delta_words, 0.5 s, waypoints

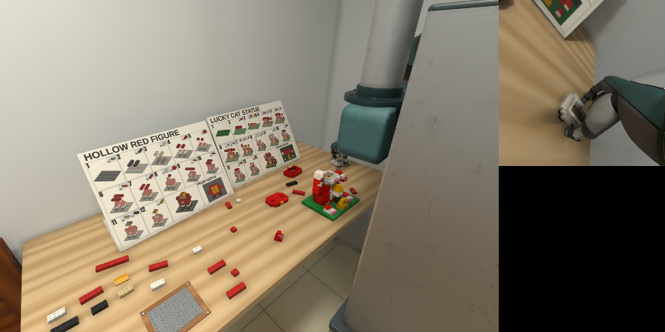R 414 518 1000, 28 95 10, -33 0 94, 38, tips 15 10 125, 15 82 126, 6 44 72. Base. Camera 533, -1 47 88, 100 3 0

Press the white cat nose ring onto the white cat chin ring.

R up 9 close 16t500511499i501489499m500500497
